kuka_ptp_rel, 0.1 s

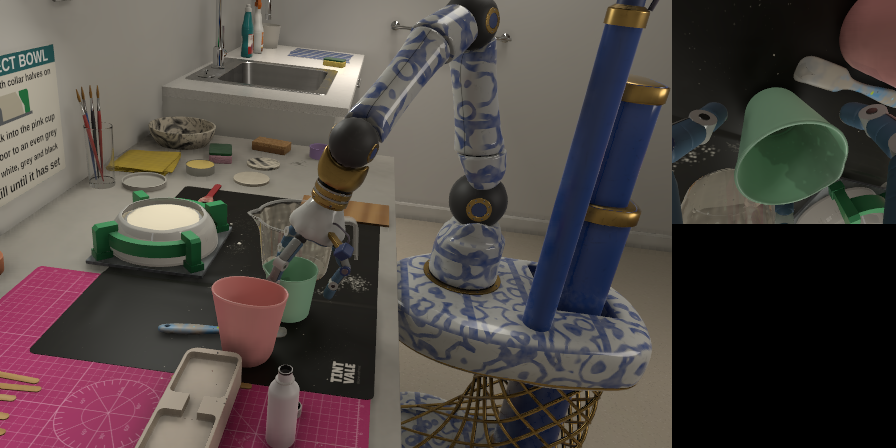R joints 6 10 54 123 -29 43 66, 381 244 72, 28 2 -96, 96 2 28, 104, tips 0 -60 146, 52 30 147, -52 30 146. Torso joints 378. Base. Camera 294 1059 549, 3 -91 -41, -99 -8 10

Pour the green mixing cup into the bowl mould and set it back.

PTP_REL {A1 1.30, A2 -2.53, A3 0.94, A4 -0.61, A5 3.66, A6 1.43, A7 -3.05}
GRIP(104.3)
